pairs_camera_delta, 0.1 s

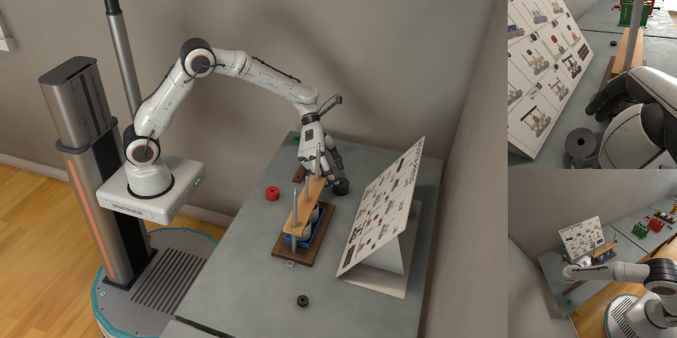R 286 15 1532, 55 77 32, -40 58 -71, 71, tips 21 21 176, 33 113 178, 9 113 178, -14 57 93, -31 56 84. Base. Camera 1055, -4 -78 -62

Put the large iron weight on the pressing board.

position x=+1 y=+3 z=+1 rotation rx=+0.1 ry=-0.4 rz=+0.1 grip=+1 thumb thumb_x=+0 thumb_y=+0 thumb_z=+0 index index_x=+0 index_y=+0 index_z=+0 middle middle_x=+0 middle_y=+0 middle_z=+0 ring ring_x=+0 ring_y=+0 ring_z=+0 little little_x=+1 little_y=+0 little_z=+0 | base forward=+0 left=+0 turn_left=+0.0
